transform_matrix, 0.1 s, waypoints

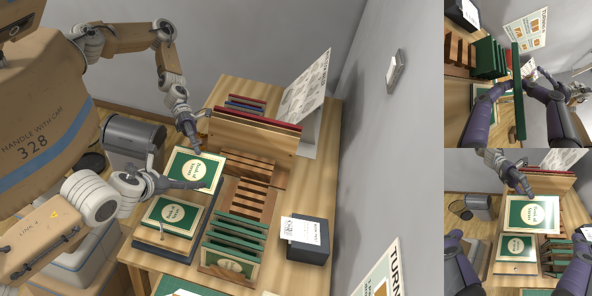R 405 24 273, -3 79 -61, 100 4 1, 126, tips 0 -97 131, 0 97 132. L 437 162 232, 63 -76 -14, -13 -28 95, 6, tips 0 11 144, 0 -12 146. Base. Camera 680 -473 914, -19 69 -69, 94 32 6
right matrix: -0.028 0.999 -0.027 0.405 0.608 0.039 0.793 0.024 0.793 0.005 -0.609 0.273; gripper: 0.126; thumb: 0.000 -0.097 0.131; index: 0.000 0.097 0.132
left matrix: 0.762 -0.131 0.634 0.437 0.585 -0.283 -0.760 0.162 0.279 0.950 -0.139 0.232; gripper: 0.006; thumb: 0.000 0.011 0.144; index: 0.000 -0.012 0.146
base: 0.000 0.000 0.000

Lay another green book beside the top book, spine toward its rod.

right matrix: -0.023 0.999 -0.031 0.404 0.576 0.038 0.816 0.061 0.817 0.001 -0.577 0.262; index: 0.000 0.096 0.133
left matrix: 0.759 -0.146 0.635 0.396 0.642 0.002 -0.767 0.180 0.111 0.989 0.095 0.222; gripper: 0.000; thumb: 0.000 -0.015 0.129; index: 0.000 0.028 0.119
